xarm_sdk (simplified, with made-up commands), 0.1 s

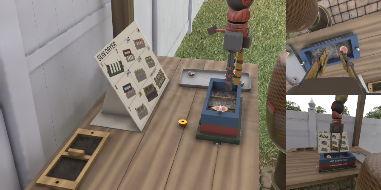R 391 84 162, 0 0 -100, 54 84 0, 42. Camera 737 1114 672, -4 -88 -47, -100 6 -2
arm.set_servo_cartesian([391.0, 84.2, 161.9, 179.8, -0.1, 147.2])
arm.set_gripper_position(273)

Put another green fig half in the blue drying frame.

arm.set_servo_cartesian([346.9, 41.9, 155.7, 180.5, 0.0, 133.2])
arm.set_gripper_position(332)
